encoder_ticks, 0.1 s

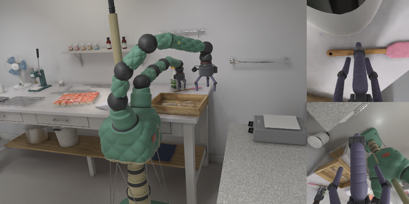R joints -35 26 19 75 -17 73 42, 489 81 1196, 0 0 -100, 0 -100 0, 102. L joints 83 59 -3 32 -3 62 72, 117 938 934, 2 17 -98, 43 89 16, 47. Torso joints 292. Camera 725 -1412 1677, -34 88 -34, 94 33 -8
1645,2342,2265,2899,1855,2878,2527,102,2994,2720,2011,2414,2018,2752,2867,47,292

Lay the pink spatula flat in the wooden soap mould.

1645,2342,2265,2899,1855,2878,2527,102,2993,2708,2018,2428,2017,2743,2869,47,292
